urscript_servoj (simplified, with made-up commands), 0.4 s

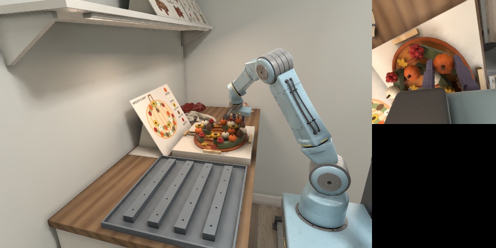R joints 9 27 -45 102 -2 45 34, 421 -392 957, 5 -39 -92, -98 15 -11, 35. Torso joints 408. Base. Camera 291 802 1363, 30 -89 -34, -95 -31 -4
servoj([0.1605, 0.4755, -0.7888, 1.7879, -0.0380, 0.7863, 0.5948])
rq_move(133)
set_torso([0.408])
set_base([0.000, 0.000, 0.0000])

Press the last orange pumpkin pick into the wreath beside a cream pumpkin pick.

servoj([0.1710, 0.4921, -0.7752, 1.8066, -0.0125, 0.7469, 0.5994])
rq_move(255)
